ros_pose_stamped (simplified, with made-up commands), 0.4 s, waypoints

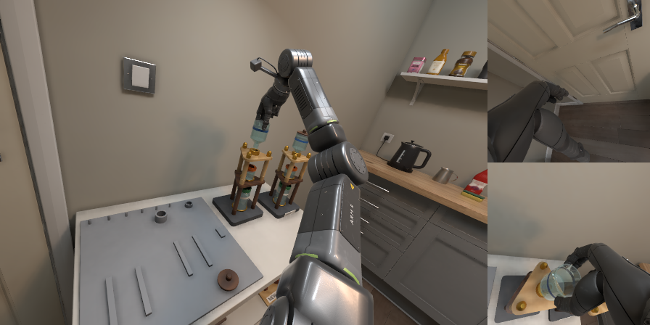R 329 -743 390, 0 0 -100, 50 -87 0, 51, tips 15 13 124, 25 79 125, 7 80 126, -10 42 56, -22 42 51. L 569 79 382, 0 0 -100, -100 0 0, 96, tips 15 12 123, 21 -106 124, 4 -106 125, -13 -107 122, -28 -104 102. Base. Head -68 17. Camera 159 -90 500, 27 -89 -37, -90 -37 23
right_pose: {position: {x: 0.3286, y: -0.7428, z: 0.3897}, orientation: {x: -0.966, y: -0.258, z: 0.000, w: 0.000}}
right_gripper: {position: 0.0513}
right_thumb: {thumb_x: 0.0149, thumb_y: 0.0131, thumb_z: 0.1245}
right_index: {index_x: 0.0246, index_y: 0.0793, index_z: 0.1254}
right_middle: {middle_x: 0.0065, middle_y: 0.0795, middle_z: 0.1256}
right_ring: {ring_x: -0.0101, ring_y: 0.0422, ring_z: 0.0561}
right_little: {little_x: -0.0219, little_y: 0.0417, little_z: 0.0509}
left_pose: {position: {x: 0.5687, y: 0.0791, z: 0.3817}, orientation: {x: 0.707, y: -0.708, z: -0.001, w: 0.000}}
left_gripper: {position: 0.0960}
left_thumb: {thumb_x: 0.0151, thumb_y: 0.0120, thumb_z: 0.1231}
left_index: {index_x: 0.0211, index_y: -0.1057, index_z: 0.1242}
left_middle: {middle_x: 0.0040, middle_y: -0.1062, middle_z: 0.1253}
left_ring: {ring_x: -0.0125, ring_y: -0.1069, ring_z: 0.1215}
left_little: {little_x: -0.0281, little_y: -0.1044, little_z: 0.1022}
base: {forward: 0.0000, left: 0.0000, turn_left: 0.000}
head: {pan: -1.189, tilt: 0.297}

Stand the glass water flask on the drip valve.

right_pose: {position: {x: 0.3292, y: -0.7435, z: 0.3816}, orientation: {x: -0.966, y: -0.258, z: 0.000, w: 0.000}}
right_gripper: {position: 0.0368}
right_thumb: {thumb_x: 0.0168, thumb_y: 0.0404, thumb_z: 0.1193}
right_index: {index_x: 0.0223, index_y: 0.0650, index_z: 0.1234}
right_middle: {middle_x: 0.0064, middle_y: 0.0663, middle_z: 0.1225}
right_ring: {ring_x: -0.0105, ring_y: 0.0417, ring_z: 0.0567}
right_little: {little_x: -0.0212, little_y: 0.0409, little_z: 0.0516}
left_pose: {position: {x: 0.5686, y: 0.0790, z: 0.3817}, orientation: {x: 0.707, y: -0.708, z: -0.001, w: 0.000}}
head: {pan: -1.186, tilt: 0.298}
